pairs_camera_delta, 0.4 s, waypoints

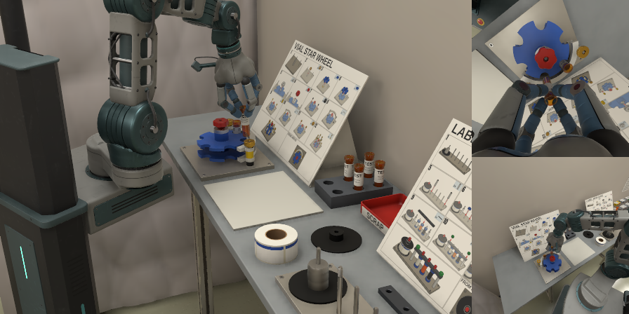R 20 -127 1631, 21 82 53, 82 -45 36, 18, tips 0 -18 158, 18 0 158, 0 19 158, -19 0 158. Base. Camera 687, -4 -92 -40

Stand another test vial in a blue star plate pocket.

position x=-1 y=+3 z=+2 rotation rx=+0.1 ry=-0.4 rz=+0.0 grip=-15 thumb thumb_x=+0 thumb_y=+9 thumb_z=-4 index index_x=-16 index_y=+0 index_z=-8 middle middle_x=+0 middle_y=-18 middle_z=-9 ring ring_x=+16 ring_y=+0 ring_z=-8 | base forward=+0 left=+0 turn_left=+0.0
